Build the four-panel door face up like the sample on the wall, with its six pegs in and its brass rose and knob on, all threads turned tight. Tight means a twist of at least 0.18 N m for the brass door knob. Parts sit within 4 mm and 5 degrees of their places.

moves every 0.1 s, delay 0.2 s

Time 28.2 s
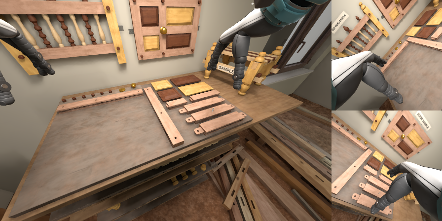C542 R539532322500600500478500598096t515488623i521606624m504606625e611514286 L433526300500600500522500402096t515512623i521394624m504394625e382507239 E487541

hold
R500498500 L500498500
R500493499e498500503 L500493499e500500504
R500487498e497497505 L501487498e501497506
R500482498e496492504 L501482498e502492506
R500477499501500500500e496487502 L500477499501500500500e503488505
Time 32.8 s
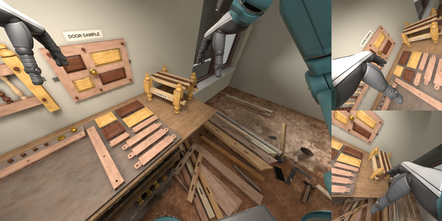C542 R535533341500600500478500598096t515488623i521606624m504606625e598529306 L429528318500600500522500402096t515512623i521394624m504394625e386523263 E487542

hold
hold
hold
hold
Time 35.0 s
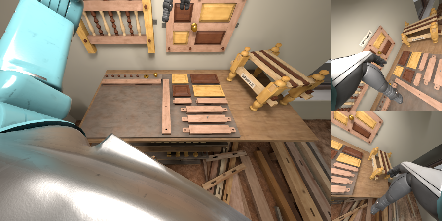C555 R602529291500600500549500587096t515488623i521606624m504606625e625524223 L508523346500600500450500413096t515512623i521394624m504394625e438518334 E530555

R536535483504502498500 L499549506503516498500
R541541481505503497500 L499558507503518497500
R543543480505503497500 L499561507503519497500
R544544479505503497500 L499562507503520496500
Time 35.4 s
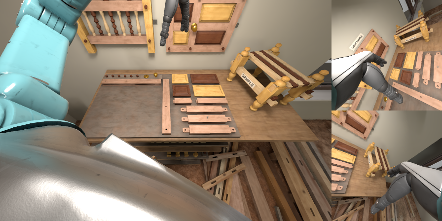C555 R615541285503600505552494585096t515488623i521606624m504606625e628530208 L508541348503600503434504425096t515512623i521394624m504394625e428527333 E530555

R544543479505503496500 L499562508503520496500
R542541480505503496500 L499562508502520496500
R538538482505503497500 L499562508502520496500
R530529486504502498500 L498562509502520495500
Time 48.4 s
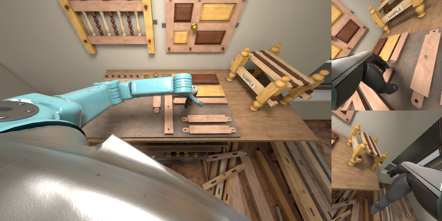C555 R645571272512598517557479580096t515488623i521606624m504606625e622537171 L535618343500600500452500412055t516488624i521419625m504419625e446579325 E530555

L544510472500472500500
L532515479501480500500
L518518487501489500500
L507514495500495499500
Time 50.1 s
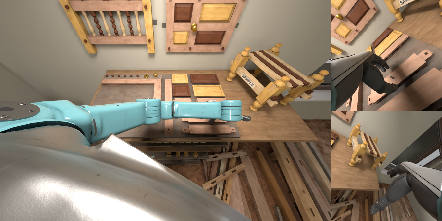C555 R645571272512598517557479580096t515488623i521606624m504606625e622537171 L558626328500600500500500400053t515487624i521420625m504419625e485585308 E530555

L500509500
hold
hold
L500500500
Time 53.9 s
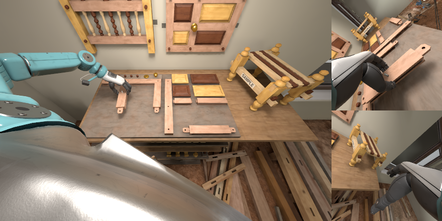C555 R645571272512598517556479580096t515488623i521606624m504606625e622537171 L435619363500600500400500494039t514479624i520426625m504425625e387542305 E530555

hold
hold
hold
L499507498501499499500
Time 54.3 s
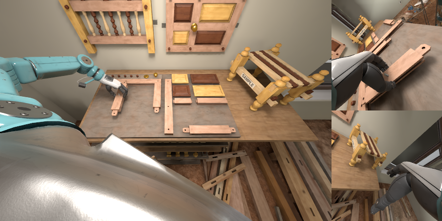C555 R645571272512598517557479580096t515488623i521606624m504606625e622537171 L430625363500600500400500501039t514479624i520426625m504425625e388546306 E530555

L498515497501498499500
L498518498501499499500
L499516500
L500510500
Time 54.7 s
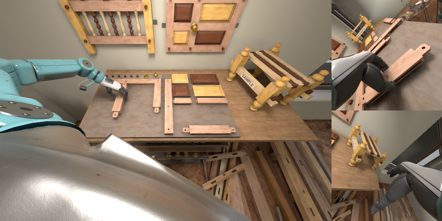C555 R645571272512598517557479580096t515488623i521606624m504606625e622537171 L430629363501600501400501499039t514479624i520426625m504425625e388546306 E530555

L500503501
L500500506
L500500513
L501500518
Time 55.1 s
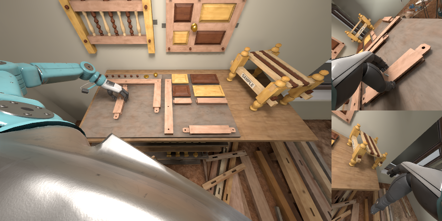C555 R645571272512598517557479580096t515488623i521606624m504606625e622537171 L430632363501600502400501499039t514479624i520426625m504425625e389549307 E530555

L500500518
L500500517
L500500516
L500500510
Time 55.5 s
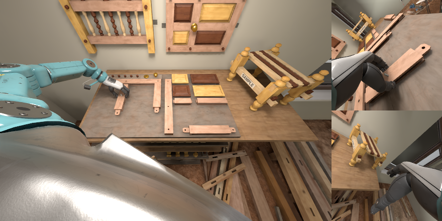C555 R645571272512598517557479580096t515488623i521606624m504606625e622537171 L430632370502600501400502499039t514479624i520426625m504425625e393553310 E530555

hold
hold
hold
L500501501t501476494i500517496m500509497
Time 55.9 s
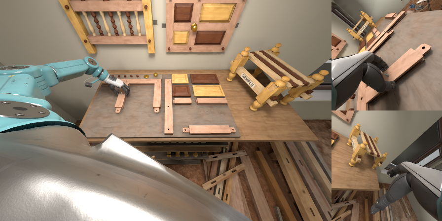C555 R645571272512598517557479580096t515488623i521606624m504606625e622537171 L430632374501600501400501500039t514479624i520426625m504425625e396556313 E530555

L500500500t500492498i500506499m500503499
Lt500501500i500499500m500499500
L500499499t500501500m500499500
L500490499t500501500i500498500m500498500
L502479498500499500500t500501500i500498500m500498500
L511469494500496500500t500506500i500494500m500494500
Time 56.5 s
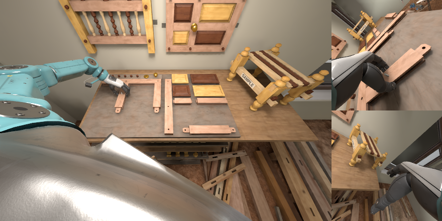C555 R645571272512598517557479580096t515488623i521606624m504606625e622537171 L430632373501600502400501499044t514482624i521424625m504424625e396556312 E530555

L524466489500492500500t500507500i500494500
L539476482500486500500t501506500i500496500m500497500
L550489476499482500500t501502500
L553497473499481500500
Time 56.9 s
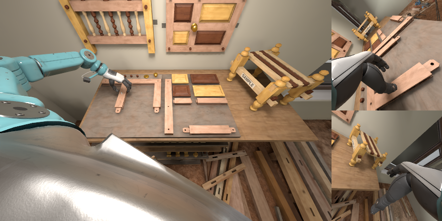C555 R645571272512598517557479580096t515488623i521606624m504606625e622537171 L437619370501600502400501490054t514487624i521418625m504418625e390548309 E530555

L552499474500482499500
L550500475500483499500
L549500476499484499500
L549500477499483499500
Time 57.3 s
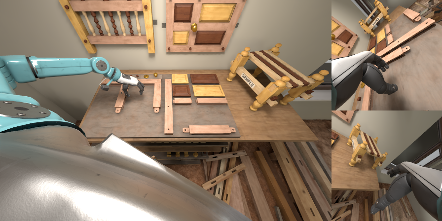C555 R645571272512598517557479580096t515488623i521606624m504606625e622537171 L459618359500600502407500465055t515488624i521418625m504418625e387543306 E530555

L551500476499482500500e517523516
L553500475500480500500e526531520
L556499475501479500500e537540523
L557499475501479499500
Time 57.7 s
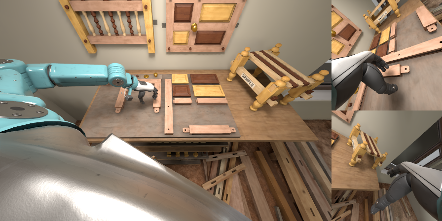C555 R645571272512598517557479580096t515488623i521606624m504606625e622537171 L480618348499600500418500443055t515488624i521418625m504418625e392550310 E530555

L558499474500479499500
L558500473500479500500
L557500472500479500500
L557500472500480500500e583534502
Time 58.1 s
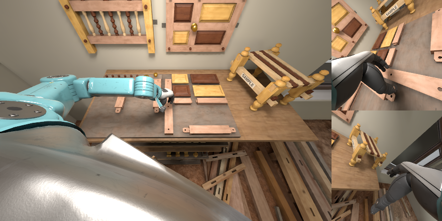C555 R645571272512598517557479580096t515488623i521606624m504606625e622537171 L505618337500600501439500421055t515488624i521418625m504418625e412569319 E530555

L558500472500480500500e585525495
L558500472500480500500e585518486
L558500471500480500500e581511478
L556502472500481500500
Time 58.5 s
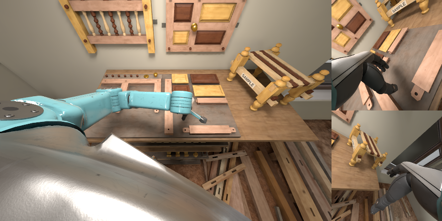C555 R645571271512598517557479580096t515488623i521606624m504606625e622537171 L532617324500600500470500405055t515488624i521418625m504418625e456586319 E530555

L552506474500482500500
L544512477500485500500e553495473
L529517485500490499500e532492486
L515517493500495499500e514493495
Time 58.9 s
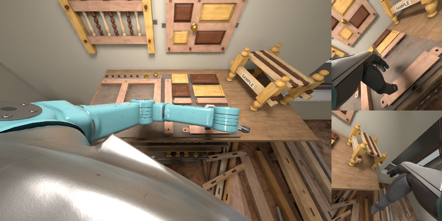C555 R645571272512598517557479580096t515488623i521606624m504606625e622537171 L552620314499600500494500400055t515488624i521418625m504418625e479588309 E530555

L505511498e504497499
hold
hold
hold
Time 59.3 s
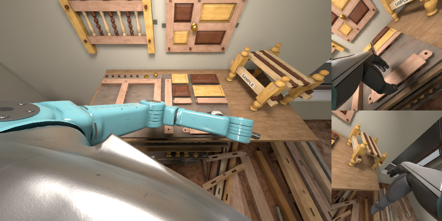C555 R645571272512598517556479580096t515488623i521606624m504606625e622537171 L558625311500600500501500400055t515488624i521418625m504418625e488585305 E530555

L500507501e499498503
L500514501e498497505
L500516501e498495506
L500514500e499495505
L500508500e499497503
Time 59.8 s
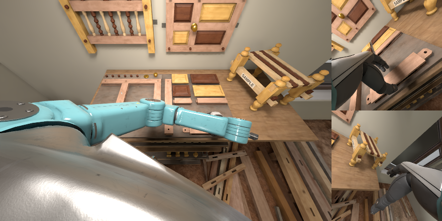C555 R645571272512598517557479580096t515488623i521606624m504606625e622537171 L558628311500600500500500400055t515488624i521418625m504418625e488584306 E530555

Le499499502
hold
hold
Lt500496500i500503500m500503500
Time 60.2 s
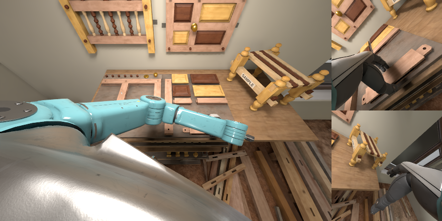C555 R645571271512598517557479580096t515488623i521606624m504606625e622537171 L558632312500600500500500400055t515488624i521418625m504418625e488583307 E530555

Lt500491500i500508500m500508500
Lt500488500i500512500m500512500
L500501500t500489500i501512500m500511500
Lt500494499i500502499m500500499
Lt501481496i500508498m500502498
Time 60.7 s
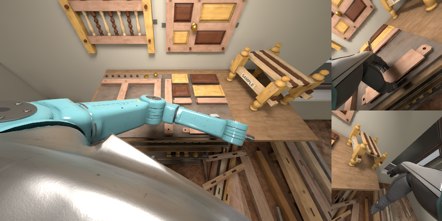C555 R645571271512598517557479580096t515488623i521606624m504606625e622537171 L558632311500600500500500400043t515482624i521425625m504425625e488583308 E530555

Lt503469491i499515496m501506497
Lt503470491i499518495m501509497
L500499500t503469491i499522495m501513497
L500491500m500513497e501493505
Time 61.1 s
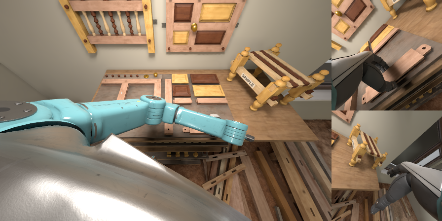C555 R645571271512598517557479580096t515488623i521606624m504606625e622537171 L558632311500600500500500400040t515479624i521425625m504425625e488583307 E530555

L500481500e503484511
L500470500t503468490e505476516
L500464500e506471517
L500468500500500500500e506472515
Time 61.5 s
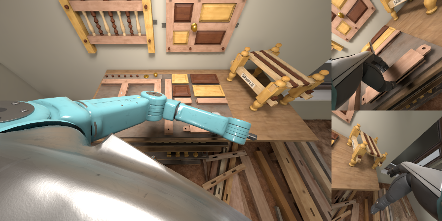C555 R645571272512598517557479580096t515488623i521606624m504606625e622537171 L558627311500600500500500400039t515480624i520426625m504426625e489580310 E530555

L500476500e504477511
L500488500e502487506
hold
hold
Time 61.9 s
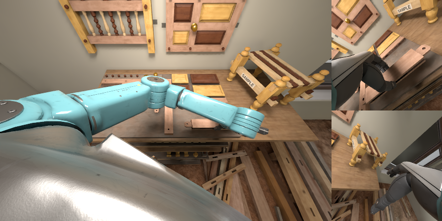C555 R645571271512598517557479580096t515488623i521606624m504606625e622537171 L558615311500600500500500400039t515480624i520426625m504426625e491569316 E530555

L500499500 B500500501
B501501507
B503503517
L500500501 B506504530
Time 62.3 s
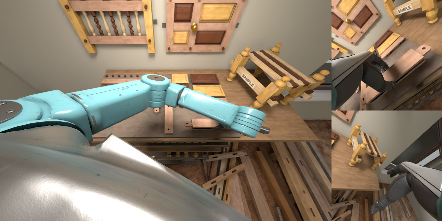C555 R645571272512598517557479580096t515488623i521606624m504606625e622537171 L558614311500600500500500400039t515480624i520426625m504426625e491568316 E530555

B509506542
B511508553
B512509561
B513510567
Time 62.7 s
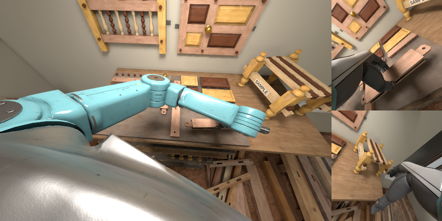C555 R645571272512598517557479580096t515488623i521606624m504606625e621537168 L558614311500600500500500400039t515480624i520426625m504426625e493567315 E530555

B513511572
B514511575
B514511575
B514510572
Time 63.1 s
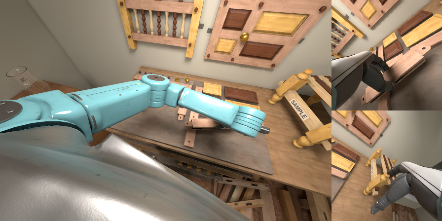C555 R645571272512598517557479580096t515488623i521606624m504606625e622537171 L558614311500600500500500400039t515480624i520426625m504426625e491568316 E530555

B513510568
B512509562
B510508554
B508506545
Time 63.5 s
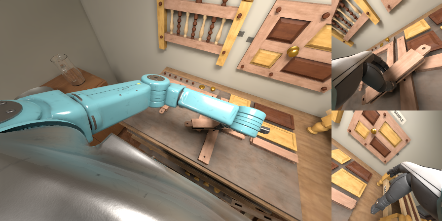C555 R645571271512598517557479580096t515488623i521606624m504606625e621537167 L558614311500600500500500400039t515480624i520426625m504426625e493568315 E530555

B507505534
B505503521
B502501509
hold
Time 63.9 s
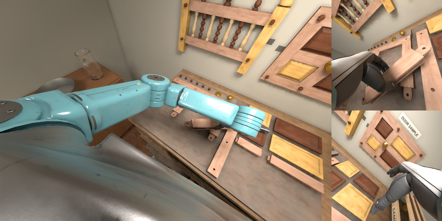C555 R645571271512598517557479580096t515488623i521606624m504606625e622537169 L558614311500600500500500400039t515480624i520426625m504426625e492568316 E530555

hold
hold
hold
L492500508500497500500e495495506
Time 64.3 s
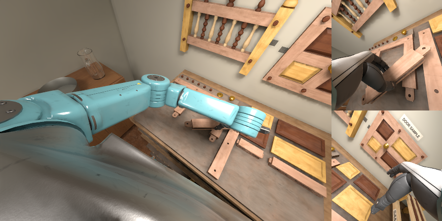C555 R645571272512598517557479580096t515488623i521606624m504606625e622537171 L558614311500600500500500400039t515480624i520426625m504426625e491568316 E530555

L484500517500493500500e488489514
L473501529500488500500e481481522
L464502538500485500500e475472527
L458501545500482500500e469475526
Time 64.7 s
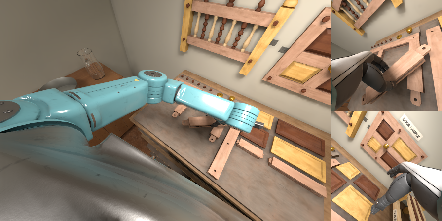C555 R645571272512598517557479580096t515488623i521606624m504606625e622536171 L553615316500600500507500400039t515480624i520426625m504426625e489565319 E530555

L455501547500481500500e466481522
L455502547500481500500e467477519
L455501547500481501500e468479515
L455501547500481501500e467489511
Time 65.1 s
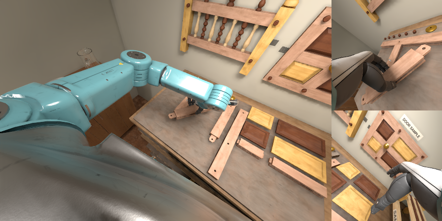C555 R645571271512598517556479580096t515488623i521606624m504606625e622537171 L535616335501600500533500406039t515480624i520426625m504426625e476556329 E530555

L455502547500481500500e467497508
L455502547500481500500e469498506
L456502546500481500500e473499504
L459506543500482500500e479501502
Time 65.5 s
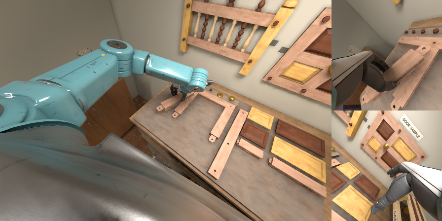C555 R645571272512598517556479580096t515488623i521606624m504606625e622537171 L516617356501600500558500419039t515480624i520426625m504426625e462551335 E530555

L464511538500484500500e486504501
L476516525501490501500
L488518512501495501500
L497512504
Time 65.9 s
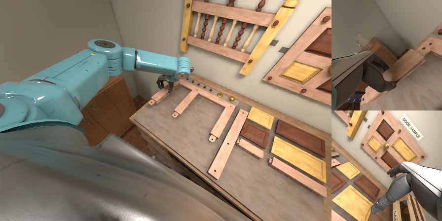C555 R645571271512598517557479580096t515488623i521606624m504606625e622536171 L500620373501600500576499436039t515480624i520426625m504426625e453551336 E530555

hold
hold
L500499499
hold
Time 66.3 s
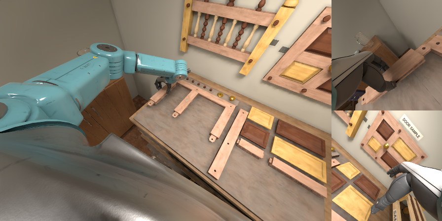C555 R645571271512598517557479580096t515488623i521606624m504606625e622537171 L498624375500600500578500437039t515480624i520426625m504426625e453553335 E530555

L500501500
L501507499500501499500
L501514498
L500516498
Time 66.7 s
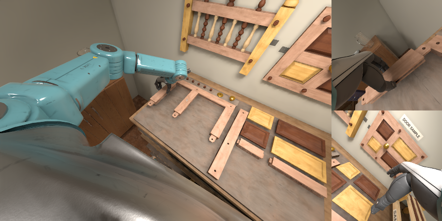C555 R645571271512598517557479580096t515488623i521606624m504606625e622537171 L498625375500600500578500437039t515480624i520426625m504426625e453553335 E530555

L500514499
L500509500
L501503501
L505500506
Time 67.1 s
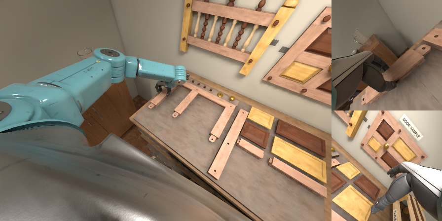C555 R645571271512598517557479580096t515488623i521606624m504606625e622537171 L498631374501600500577500437039t515480624i520426625m504426625e453557334 E530555

L508500511
L511500513
L511500513
L511500513t502468490i500521494m500511497
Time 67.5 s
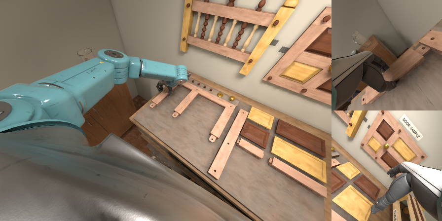C555 R645571271512598517557479580096t515488623i521606624m504606625e622537171 L500631377501600500577500437039t515480624i520426625m504426625e456557334 E530555

L510500512
L506500507
L502500503
hold
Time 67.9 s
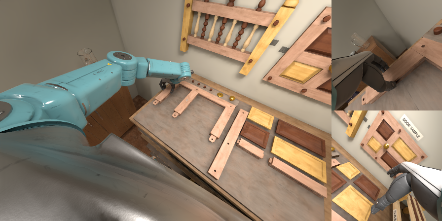C555 R645571271512598517557479580096t515488623i521606624m504606625e622537171 L505631382500600500578500437039t515480624i520426625m503426625e464558332 E530555

hold
E498500
L501500501 E482500
E453500
E420500
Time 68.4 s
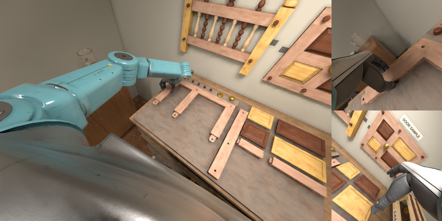C555 R645571272512598517556479580096t515488623i521606624m504606625e622537171 L504631382500600500578500437039t514480624i520426625m503426625e464558332 E529555

E394500
E383500
E391500
E416500
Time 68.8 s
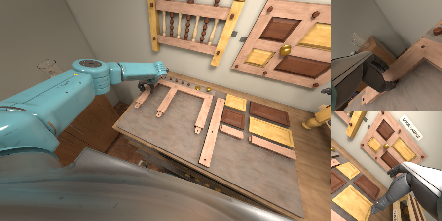C555 R628571311507598520532479593096t515488623i521606624m504606625e634537208 L462631377500600500592500461039t514480624i520426625m503426625e437558318 E513555

hold
hold
hold
hold
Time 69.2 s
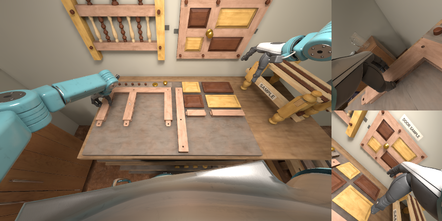C555 R586571354498598521493479598096t515488623i521606624m504606625e633537262 L408631350500600500600500501039t514480624i520426625m503426625e408558286 E490555

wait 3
Ri500501500
Rt500495498i500506497m500503498
Rt499488494i500514492m500510494
Rt499482489i500520487m500516490
